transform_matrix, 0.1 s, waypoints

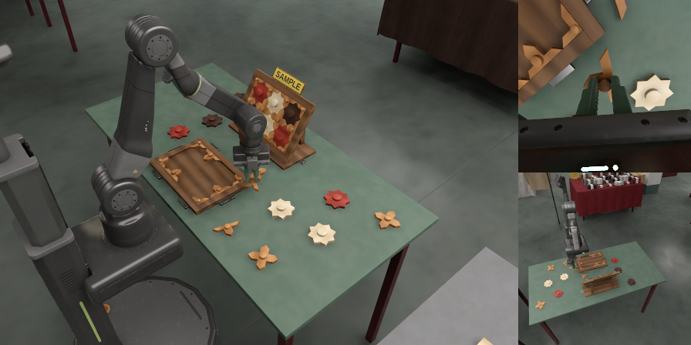R 450 -110 85, -1 -1 -100, 83 -55 0, 16. Base. Camera -176 -945 1061, 46 58 -67, 79 -62 0
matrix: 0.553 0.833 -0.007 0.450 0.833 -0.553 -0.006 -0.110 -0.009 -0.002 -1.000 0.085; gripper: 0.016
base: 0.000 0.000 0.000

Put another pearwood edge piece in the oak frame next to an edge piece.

matrix: 0.364 0.931 -0.004 0.449 0.931 -0.364 0.006 -0.035 0.004 -0.006 -1.000 0.085; gripper: 0.000
